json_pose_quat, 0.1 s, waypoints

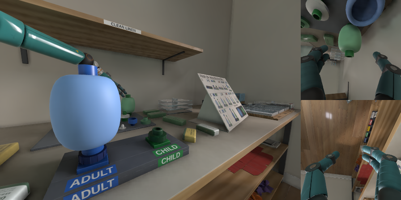R 431 -336 127, 0 0 -100, 55 84 0, 56, tips 0 -37 146, 12 36 147, -12 36 147. L 733 380 159, 61 -37 -71, 52 85 1, 111, tips 0 65 146, 12 -63 147, -12 -64 147. Base. Camera 181 24 184, 96 26 -11, 26 -97 0
{"right": {"position": [0.431, -0.336, 0.127], "rotation": [0.001, 0.285, 0.959, 0.001], "gripper": 0.056, "thumb": [0.000, -0.037, 0.146], "index": [0.012, 0.036, 0.147], "middle": [-0.012, 0.036, 0.147]}, "left": {"position": [0.733, 0.380, 0.159], "rotation": [0.370, 0.251, 0.889, -0.102], "gripper": 0.111, "thumb": [0.000, 0.065, 0.146], "index": [0.012, -0.063, 0.147], "middle": [-0.012, -0.064, 0.147]}, "base": [0.000, 0.000, 0.000]}

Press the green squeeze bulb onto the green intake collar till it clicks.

{"right": {"position": [0.432, -0.337, 0.127], "rotation": [0.001, 0.279, 0.960, -0.001], "thumb": [0.000, -0.037, 0.145]}, "left": {"position": [0.732, 0.379, 0.159], "rotation": [0.370, 0.252, 0.888, -0.101], "gripper": 0.112, "thumb": [0.000, 0.066, 0.145], "index": [0.012, -0.064, 0.147], "middle": [-0.012, -0.063, 0.147]}}
